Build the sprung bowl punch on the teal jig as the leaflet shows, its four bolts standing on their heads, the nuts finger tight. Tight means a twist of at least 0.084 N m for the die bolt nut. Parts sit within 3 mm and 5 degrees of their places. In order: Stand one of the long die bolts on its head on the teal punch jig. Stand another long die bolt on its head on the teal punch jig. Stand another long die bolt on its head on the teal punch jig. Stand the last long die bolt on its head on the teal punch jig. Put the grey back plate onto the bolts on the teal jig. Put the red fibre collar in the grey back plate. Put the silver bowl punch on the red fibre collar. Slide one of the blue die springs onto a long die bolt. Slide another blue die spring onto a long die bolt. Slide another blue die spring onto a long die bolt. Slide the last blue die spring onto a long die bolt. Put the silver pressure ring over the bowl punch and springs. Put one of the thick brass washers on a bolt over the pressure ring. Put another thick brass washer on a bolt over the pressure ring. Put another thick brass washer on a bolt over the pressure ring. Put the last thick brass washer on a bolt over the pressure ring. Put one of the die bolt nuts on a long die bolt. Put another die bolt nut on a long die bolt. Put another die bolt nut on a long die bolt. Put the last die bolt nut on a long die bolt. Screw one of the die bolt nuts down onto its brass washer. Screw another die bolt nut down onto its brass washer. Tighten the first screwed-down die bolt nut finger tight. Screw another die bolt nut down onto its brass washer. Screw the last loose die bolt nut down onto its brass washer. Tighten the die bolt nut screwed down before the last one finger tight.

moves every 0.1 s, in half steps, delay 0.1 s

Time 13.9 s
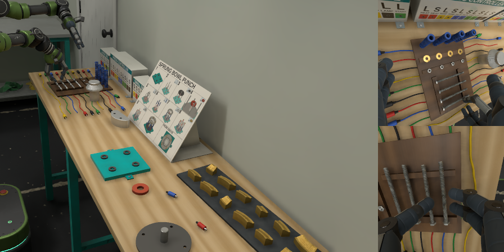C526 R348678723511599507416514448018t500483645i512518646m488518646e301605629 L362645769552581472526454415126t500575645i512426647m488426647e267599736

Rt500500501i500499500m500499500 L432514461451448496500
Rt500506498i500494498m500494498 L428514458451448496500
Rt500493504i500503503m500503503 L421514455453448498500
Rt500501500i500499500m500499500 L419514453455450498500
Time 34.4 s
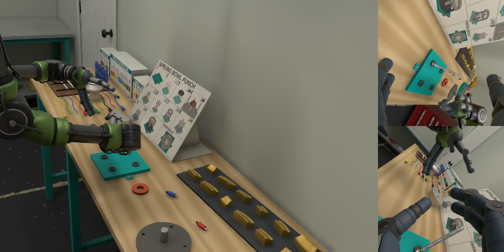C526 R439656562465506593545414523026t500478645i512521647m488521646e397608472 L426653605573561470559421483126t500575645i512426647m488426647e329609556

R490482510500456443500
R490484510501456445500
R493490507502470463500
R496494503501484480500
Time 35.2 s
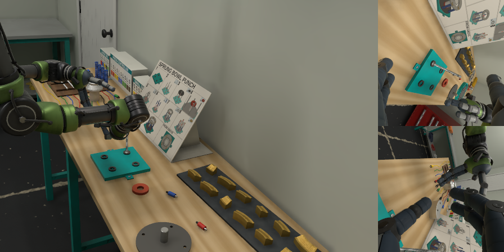C526 R437653563444524579501405530026t500478645i512521647m488521646e399608474 L426653605573561470559421483126t500575645i512426647m488426647e329609556

hold
L498498500
hold
hold
L498498500
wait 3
R497496505501484482500
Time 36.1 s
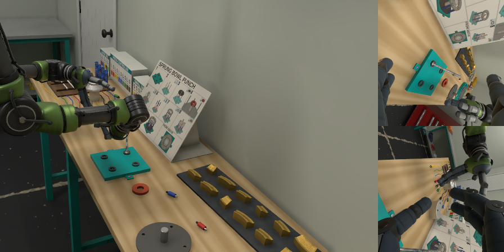C526 R437653563444524579501405530026t500478645i512521646m488521646e399608474 L426653606573561470559421483126t500575645i512426647m488426647e329609556

R495492509500468464500
R496490513501456449500
R496492513501454445500
R496492515500454443500
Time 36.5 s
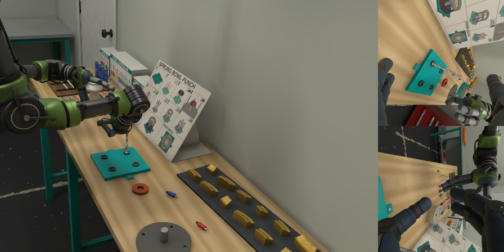C526 R436653565436539567472408527026t500478645i512521647m488521646e401607477 L426653606573561470559421483126t500575645i512426647m488426647e329609556

R497494517500452443500
R497496517498452443500
R497498517498452443500
R499498518498454443500
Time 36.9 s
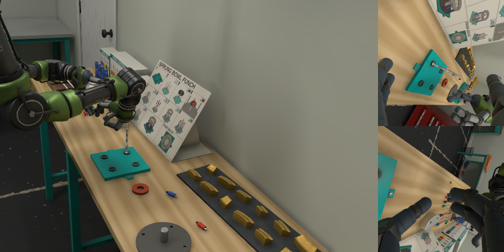C526 R436653568437561548438423514026t500478645i512521647m488521646e401607480 L426653606573561470559421483126t500575645i512426647m488426647e329609556

R499500518496454444500
R501502520496454444500
R501506520496454444500
R503508520494456444500
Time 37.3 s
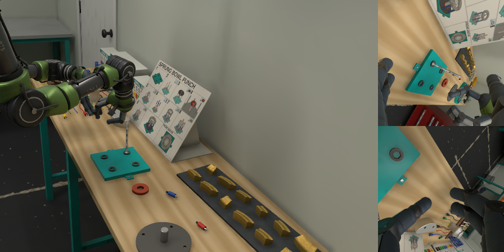C526 R437654571449581530415448495026t500478645i512521647m488521646e399606483 L426653606573561470559421483126t500575645i512426647m488426647e329609556

R503510520494456442500
R504512522492456443500
R506514523492458441500
R508518523492460443500
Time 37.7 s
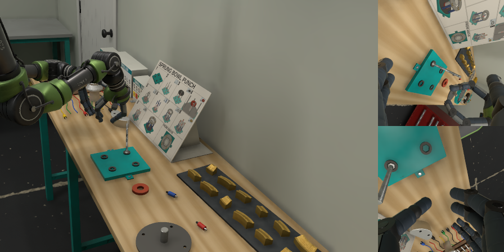C526 R438656574474595516406479473026t500478645i512521646m488521646e396606484 L426653606573561470559421483126t500575645i512426647m488426647e329609556

R510522523492462443500
R512524522493466448500
R512522520493472457500
R511520516494480466500
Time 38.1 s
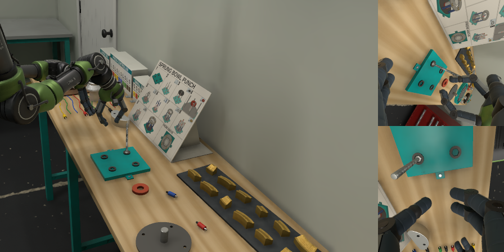C526 R441660578502600508412505454026t500478645i512521647m488521646e394607485 L426653606573561470559421483126t500575645i512426647m488426647e329609556

R508514513496488476500
R505508505500494486500
hold
R500500498
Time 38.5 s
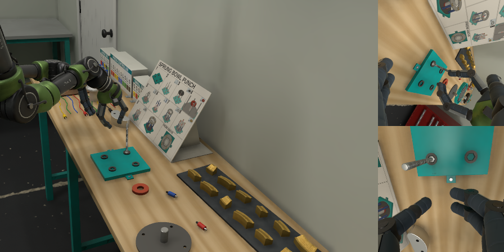C526 R443662580512599507415514449026t500478645i512521646m488521646e393606485 L426653606573561470559421483126t500575645i512426647m488426647e329609556

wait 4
R501500496
hold
hold
hold
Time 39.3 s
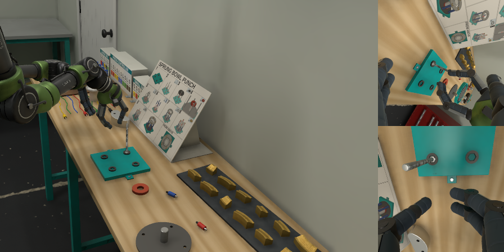C526 R443663580512599507415514449026t500478645i512521646m488521646e393607485 L426653606573561470559421483126t500575645i512426647m488426647e329609556

hold
B500501500
B500505500
B500511500
B499517500
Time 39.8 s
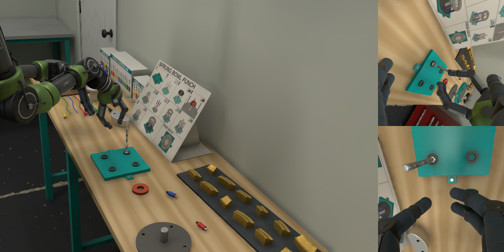C526 R443663580512599507415514449026t500478645i512521646m488521646e392607487 L425652606573561470559421483126t500575645i512426647m488426647e328609558

B499522500
B499528501
B499533501
B499538500
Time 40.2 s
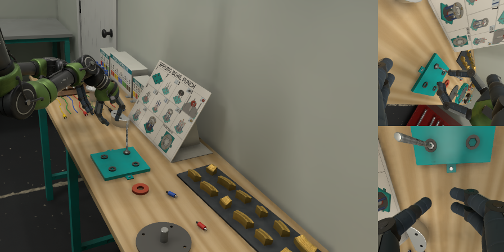C526 R437663589512599507415514449026t500478645i512521646m488521646e386607496 L420652615573561470559421483126t500575645i512426647m488426647e322609567

L498500500 B499543500
B499547501
B498551501
B498555500
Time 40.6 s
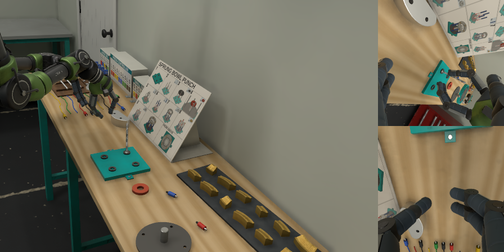C526 R428663605512599507415514449026t500478645i512521646m488521646e376607513 L411653631573561470559421483126t500575645i512426647m488426647e312609584

B498559500
B498561501
B498563501
B498566501
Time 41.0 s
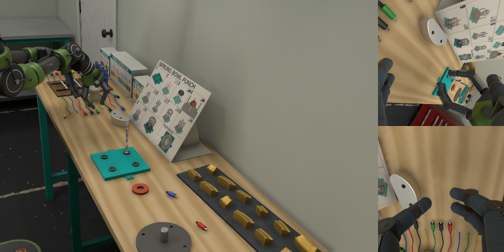C526 R415663627512599507415514448026t500478645i512521647m488521646e363607535 L397653652573561470559421483126t500575645i512426647m488426647e299609605

B498568501
B498569501
B498569501
B498569501
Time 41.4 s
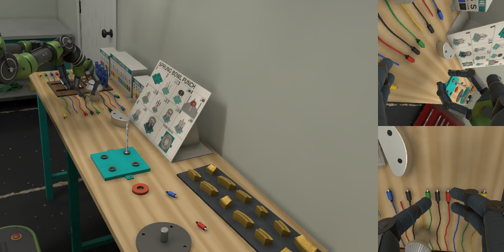C526 R400663652512599507416514448026t500478645i512521647m488521646e349607560 L383653677574561470559421483126t500575645i512426647m488426647e284609630

B498569501
B498569501
B498568500
B498566500
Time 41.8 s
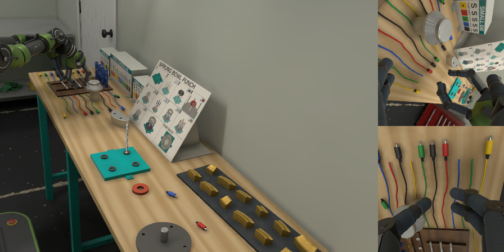C526 R385663677512599507416514448026t500478645i512521647m488521646e334607584 L367653702574561470559421484126t500575645i512426647m488426647e269609655

B498563501
B498560501
B498557501
B498554500
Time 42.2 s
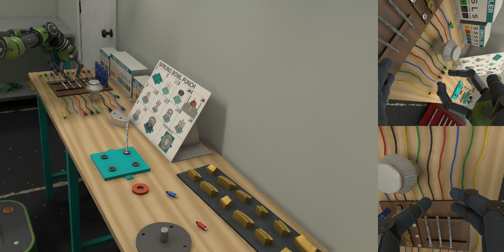C526 R371663699512599507416514448026t500478645i512521646m488521646e321607606 L353653725574561470559421484126t500575645i512426647m488426647e256609676

B499551501
B499546501
B499542501
B499537500
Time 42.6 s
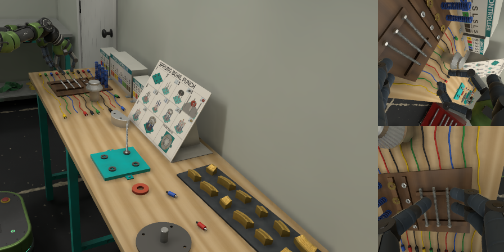C526 R360663717512599507416514448026t500478645i512521647m488521646e310607623 L342653743574561471559421484126t500575645i512426647m488426647e245609693

B499532500
B499526500
B499521500
B499515500
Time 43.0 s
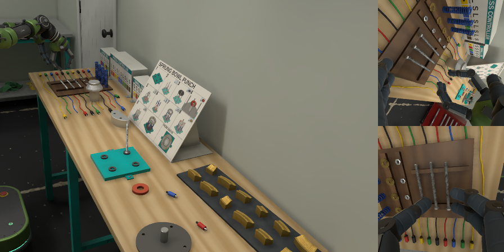C526 R353663728512599507416514448026t500478645i512521647m488521646e304607633 L336653754574561471559421484126t500575645i512426647m488426647e239609703

B500509500
hold
hold
hold
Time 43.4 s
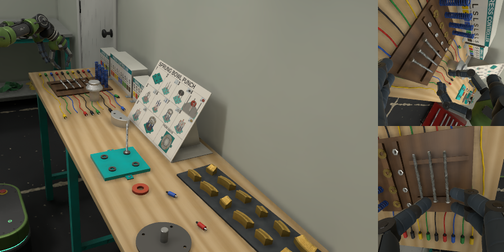C526 R352663731512599507416514448026t500478645i512521647m488521646e303607635 L334653756574561471559421484126t500575645i512426647m488426647e238609705

hold
hold
hold
R501516494t500504500i500495500m500495500
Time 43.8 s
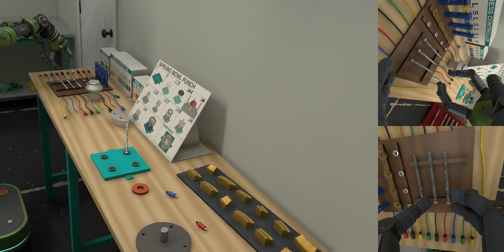C526 R352663730512599507416514448026t500478645i512521647m488521646e303607635 L334653756574561471559421484126t500575645i512426647m488426647e238609705

R506536485
R512558474t500504500i500495500m500495500
R516566465t500501500i500499500m500499500
R513562469t500506498i500495498m500495498
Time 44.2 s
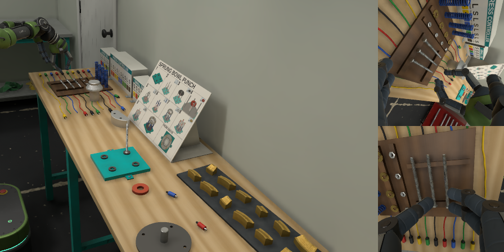C526 R353669728512599507416514448017t500482645i512516647m488516646e303607634 L334653756574561471559421484126t500575645i512426647m488426647e238609705

R508550478t500501500i500499500m500499500
R504530489t500506498i500495499m500495499
Rt500509497i500493498m500493498
R500502498t500500501i500499500m500499500
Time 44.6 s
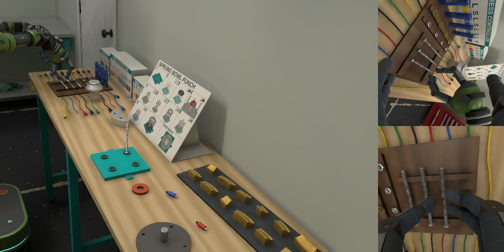C526 R355677725512599507416514448010t500486644i512513646m488513646e303607633 L334653756574561471559421484126t500575645i512426647m488426647e238609705

Rt500496502i500504501m500504501
Ri500505502m500505502
Rt500497501
R495502505
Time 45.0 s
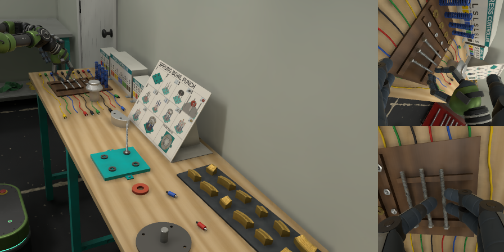C526 R355678725512599507416514448012t500485645i512514646m488514646e303607633 L334653756574561471559421484126t500575645i512426647m488426647e238609705

R490510514
R487524518
R491538516
R493544507
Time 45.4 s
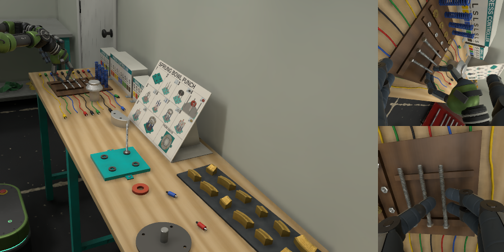C526 R354680727512599507416514448013t500484645i512515647m488515647e304606636 L334653756574561471559421484126t500575645i512426647m488426647e238609705

R498538500
R498526498
hold
hold
